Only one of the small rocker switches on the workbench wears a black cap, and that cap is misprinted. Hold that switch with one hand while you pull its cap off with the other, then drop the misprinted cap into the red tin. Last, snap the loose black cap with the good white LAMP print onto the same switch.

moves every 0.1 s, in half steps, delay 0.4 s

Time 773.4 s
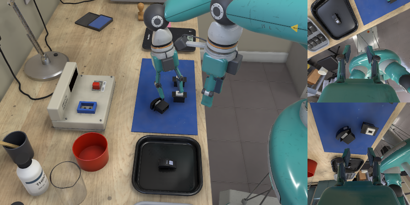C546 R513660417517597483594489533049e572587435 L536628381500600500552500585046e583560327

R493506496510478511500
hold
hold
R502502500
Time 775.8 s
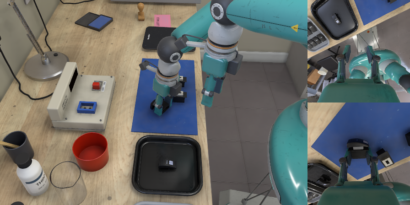C546 R508675416494600504564501577038e573584431 L536628381500600500552500585046e583560327

R507464496471578460500
R512468495472582456500
R514470495475582452500
R516474496478580449500
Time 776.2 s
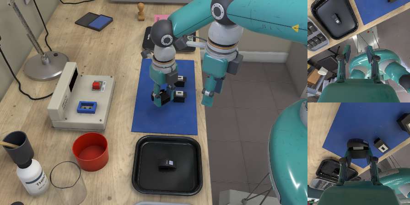C546 R508665416508599490587498550038e572586432 L536628381500600500552500585046e583560327

R518478494478578447500
R522480495479578445500
R522482495482576442500
R522484495481572437500
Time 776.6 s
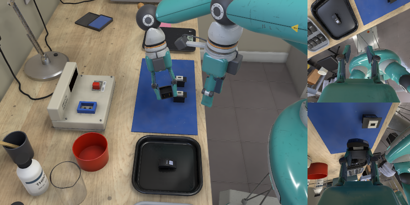C546 R510659415525590464596474500038e568594436 L536628381500600500552500585046e583560327

R524488494481570435500
R524490494480568433500
R522490495480566433500
R520490493478564431500
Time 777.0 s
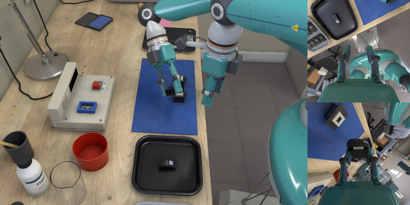C546 R515655414529567432556430456038e568600446 L536628381500600500552500585046e583560327

R521490491477562428500
R521490491473558427500 L499500506
R521490491471556429500 L498504516
R519492488469554428500 L495506528
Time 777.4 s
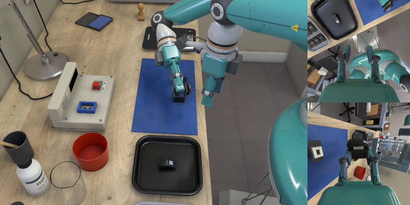C546 R520653412516541410488411457038e574597455 L536628381500600500552500585046e583560327

R520492485467552428500 L493504535
R521492483463552427500 L493504546
R521490481460550428500 L491506551
R522492479459548434500 L492506548
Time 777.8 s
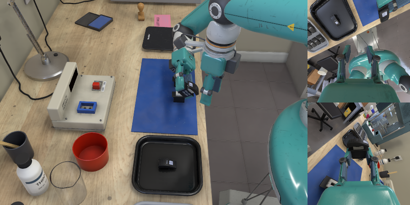C546 R524652410490517402429429495038e582592462 L536629384500600500552500585046e582561330

R522494477461542443500 L494506540
R526494471474526465500 L495504528
R526494469491508487500 L497502520
R517494480
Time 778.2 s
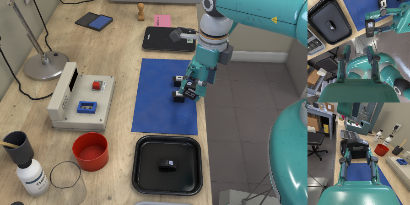C546 R528651406458502409411481541038e588587464 L533631395500600500552500585046e578564339

R506496491 L501498502
hold
hold
L500516498
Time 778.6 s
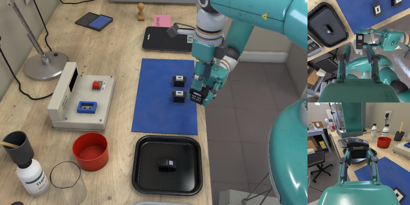C546 R533650400448500415415501552038e589584463 L533632399500600500552500585046e576566343

L502536499500502498500
L502540499
L502534500
L502520500
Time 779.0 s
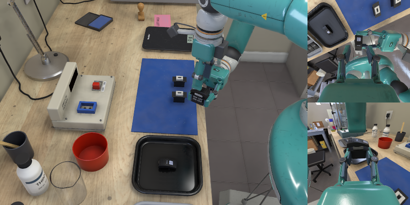C546 R533650400448500415415500552038e589584463 L533632399500600500552500585046e577566343

hold
L500498498
L500496498500500500460
L500496500500500500460
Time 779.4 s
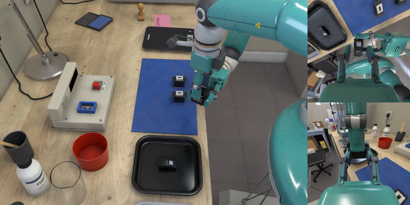C546 R533650400448500415415500552038e589584463 L533641399501600500553499585046e575567343

L502496500500500500460
R502498500500502500500
L502498499500500502463
hold
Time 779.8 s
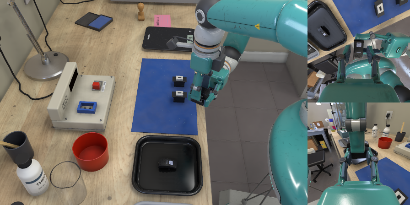C546 R533650400448500415415500552038e589584463 L533641399501600500553499585046e575567343

R500496500 L500496500500500500500
L500492500
L500486500
L502480500
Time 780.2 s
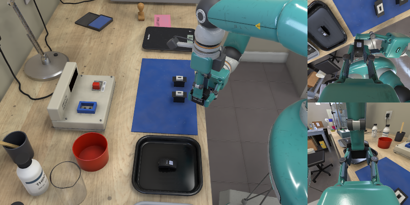C546 R533650400448500415415500553038e589584463 L533641399500600500553500585024e575567343

L502476499
L500472500
L500472500
L502482500
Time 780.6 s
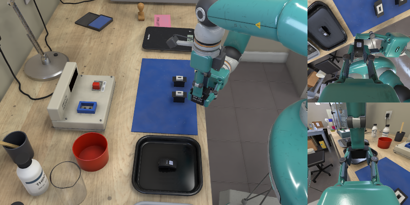C546 R533650400447500415415500553038e589584463 L533639399500600500553500585024e575567343

hold
L502496500
hold
L498496500
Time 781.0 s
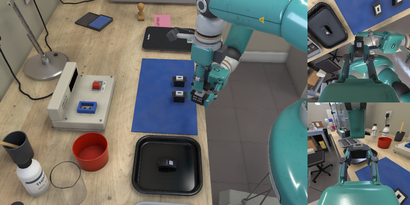C546 R533650400447500415415500553038e589584463 L533634399500600500553500585024e576566342

L484496492
L461494482501498502500
L431492472506494508500
L406494462509490515500
L393508457510486519500
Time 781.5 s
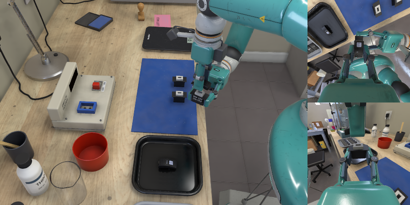C546 R533650400447500415415500553038e589584463 L531633399500600500553500585024e575567342

L389520456511484523500
L388528455512484526500
L388530455512482528500
L388532453510482527500
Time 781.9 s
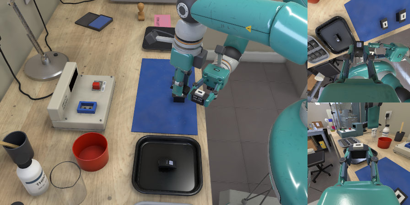C546 R533650400447500415415500553038e589584463 L515633392493600505548499588024e571569340

L388532455508484525500
L388534455509486523500
L391538456507488520500
L408554463503492513500
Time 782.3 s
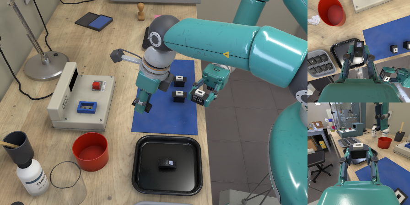C546 R533650400447500415415500553038e589584463 L487641381472595511535499594024e562575333

L427568471
L455562482
L479546493
L495522497
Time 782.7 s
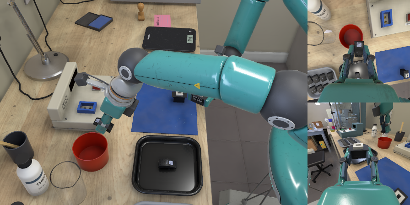C546 R533650400447500415415500553038e589584463 L464651371459590512527499596024e551587332

hold
hold
L501496502500500500522
hold
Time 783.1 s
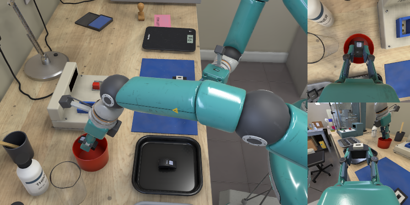C546 R533650400447500415415500553038e589584463 L457661369458590512527499596024e546595333

hold
hold
hold
hold
L502494499
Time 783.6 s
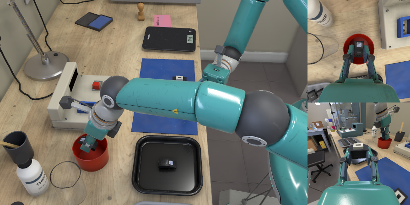C546 R533650400447500415415500553038e589584463 L457661369458590512527499596032e546595333

L507482498
L515468498
L540454496
L570452491499498496500
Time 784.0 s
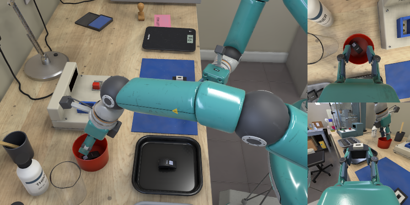C546 R533650400447500415415500553038e589584463 L457661369458590512527499596046e546595333

L594464487497494487500
L608482488495488478500
L613494487493486471500
L615498486494484467500
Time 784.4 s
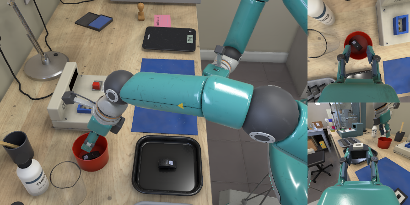C546 R533650400447500415415500553038e589584463 L463654368458590512526499596046e552585329

L615506486494482467500
L610516489496484468500
L589538489497486470500
L562558493498488475500
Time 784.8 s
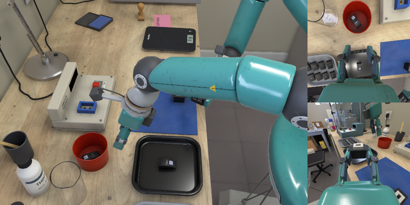C546 R533650400447500415415500553038e589584463 L487651365473596506518499598046e562574325

L532556496498492483500
L511542499498496491500
L504520501499498496500
hold
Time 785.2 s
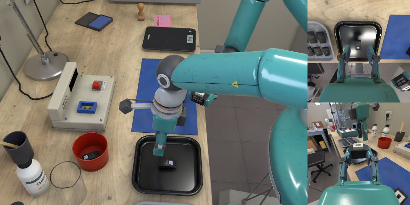C546 R533650400447500415415500553038e589584463 L508657363493600501506499600046e565571324

hold
hold
L500496500500510498500
L502498499501524496500
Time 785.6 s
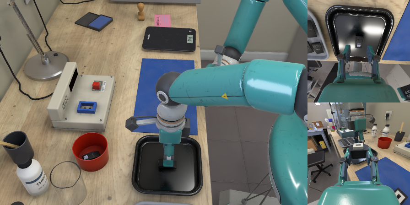C546 R533650400447500415415500553038e589584463 L510665363500600500503500600046e562574325

L502498499500542494500
L502498499498556493500
L502498499496566491500
L504498499494570490500
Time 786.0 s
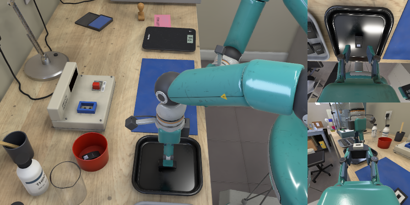C546 R533650400447500415415500553038e589584463 L510665363501600500512500599046e562574325

L504496499494572492500
L504496499492572492500
L502498499492572492500
L500498498491572494500
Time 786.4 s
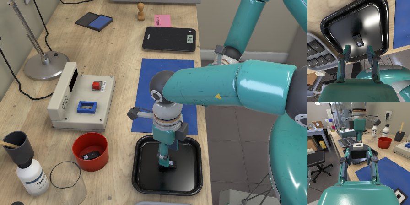C546 R533650400447500415415500553038e589584463 L511665362507600495556500583046e560576327

L502498499490572498500
L502496499488572499500
L500496498488572499500
L500498500490572500500
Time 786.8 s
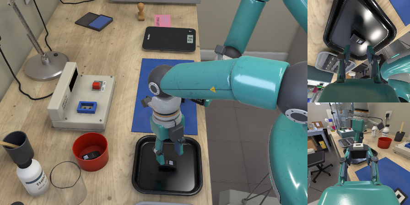C546 R533650400447500415415500553038e589584463 L511665362507599485591499541046e559578331

L500498500489570501500
L502496499489570503500
L500496500490572506500
L500496500490572508500
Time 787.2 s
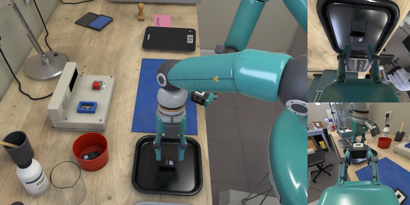C546 R533650400447500415415500553038e589584463 L511665362498597476600500493046e560577333

L500496500492570508500
L500498500494570509500
L500498500494572509500
L501496502496570509500
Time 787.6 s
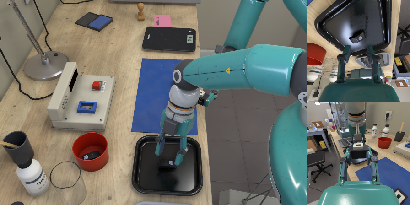C546 R533650400447500415415500553038e589584463 L511665362481595473581500442046e564573333

L501496502498566510500
L502496500500560510500
L502498500500546508500
L502498500501530504500
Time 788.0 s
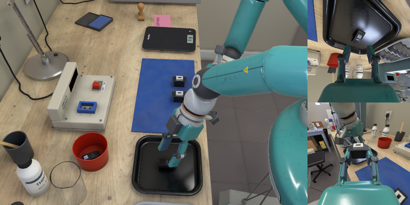C546 R533650400447500415415500553038e589584463 L511665362461591486532500405046e570567327

L501496502501516502500
L500496500
hold
hold
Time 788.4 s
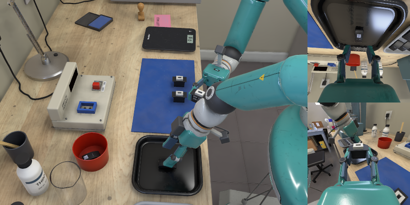C546 R533650400447500415415500553038e589584463 L511665362453588502496500400046e573565321

L500522500498498500500
L500546500498496500500
L500550500
L502542500
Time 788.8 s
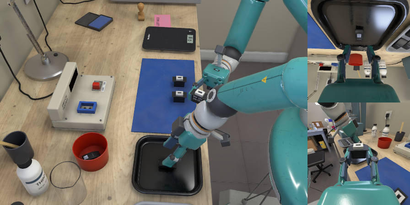C546 R533650400447500415415500553038e589584463 L511665363453588503494501400046e573565320

L504524499
hold
L500496500
hold
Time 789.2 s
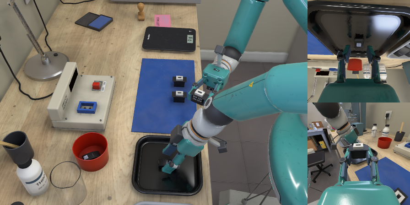C546 R533650400447500415415500553038e589584463 L511675363453588502496500400046e567569324

L500496500500500498500
L500498500500500492500
L499498498498500485500
L499498498498500475500
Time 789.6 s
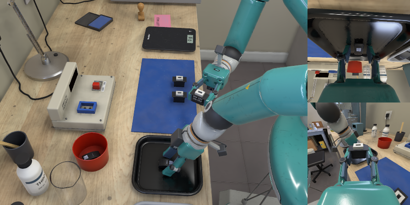C546 R533650400447500415415500553038e589584463 L511676363453588502496500400046e567570324

L498498500498500467500
L498498501498500460500
L500498502499500456500
L501496502502502461500
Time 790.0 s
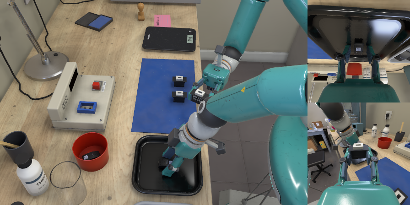C546 R533650400447500415415500553038e589584463 L510676362461592501496499400046e566570324

L503496503501502473500
L504498501500502485500
L502498500500500494500
hold
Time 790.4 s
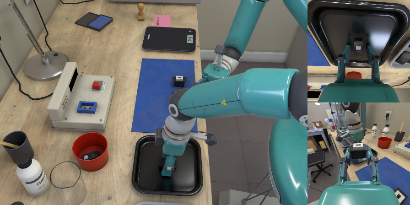C546 R533650400447500415415500553038e589584463 L510676362490599500496499400046e561575325

hold
L502498500500500500460
L502498500500500500460
L500496500500500500460
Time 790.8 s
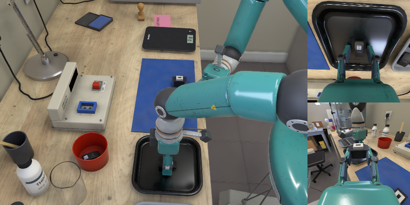C546 R533650400447500415415500553038e589584463 L510676363500600500495500400046e558578326

L500496500500500502460
L500498500500500502467
hold
L502498499
L500486498
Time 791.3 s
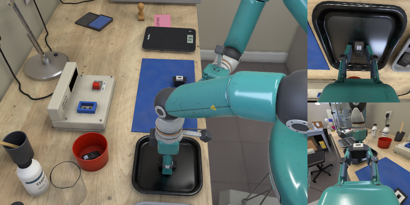C546 R533650400447500415415500553038e589584463 L510676363501600500495500400033e558578326

L500468500500496500500
L503448503500478500500
L506434508500454500500
L509430513502436499500
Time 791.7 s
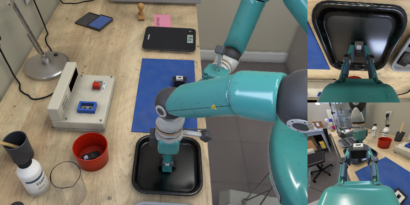C546 R533650400447500415415500553038e589584463 L510676363500600500495500400024e558578326

L514434520502428499500
L518440525500426500500
L521446530500424500500
L521452532502424499500
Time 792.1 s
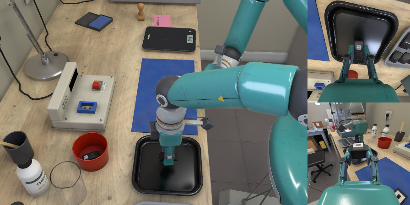C546 R533650400447500415415500553038e589584463 L510666363500600500513500401024e562574325

L521456532502424499500
L521458532500422500500
L521458532500422500500
L521458530502424500500
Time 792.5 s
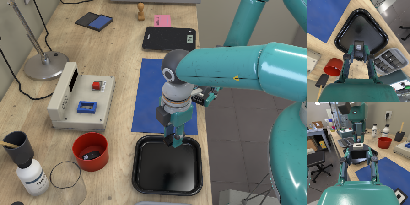C546 R533650400447500415415500553038e589584463 L514653369499600501564501423024e567570326

L521456530502424500500
L524458535500424500500
L526460537500424500500
L529468542500424500500
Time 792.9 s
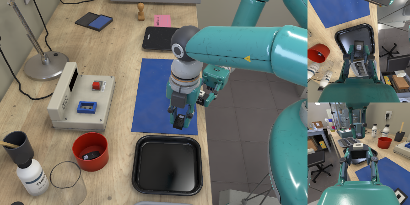C546 R533650400447500415415500553038e589584463 L519643377499600501598501479024e572567330

L531474547502424500500
L534490552502426500500
L535506556500430500500
L530518547500448500500
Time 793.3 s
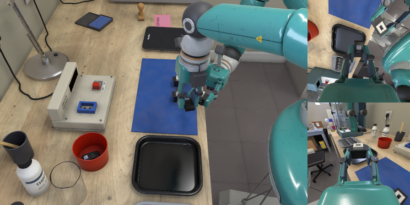C546 R533650400447500415415500553038e589584463 L523635384498600501596502529024e574565333

L520526528502470500500
L509520513502486500500
L503508503
hold
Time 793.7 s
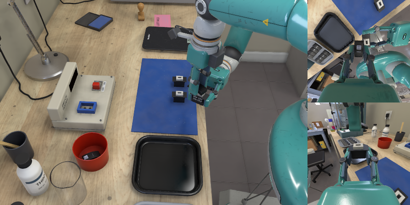C546 R533650400447500415415500553038e589584463 L531634397497600499562502579024e577566341

hold
hold
L502500499
L504504499
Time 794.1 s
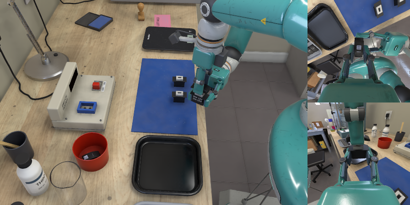C546 R533650400447500415415500553038e589584463 L533637399497600499554502584024e577566342

L502506499
L502508500
L500512500
L500512500
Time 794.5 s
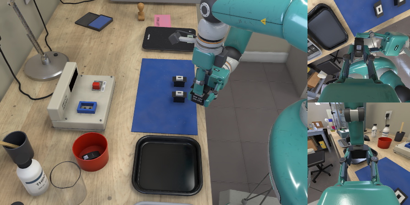C546 R533650400447500415415500553038e589584463 L533638399497600500554502584024e577566342

L502512499
L502516499
L502520500
L502524500
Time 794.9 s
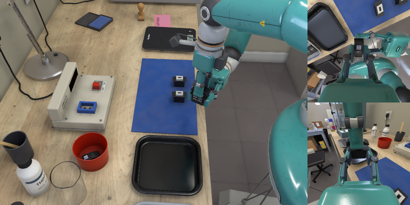C546 R533650400447500415415500553038e589584463 L533641399497600500554502584024e576566342

L502522499
hold
hold
hold
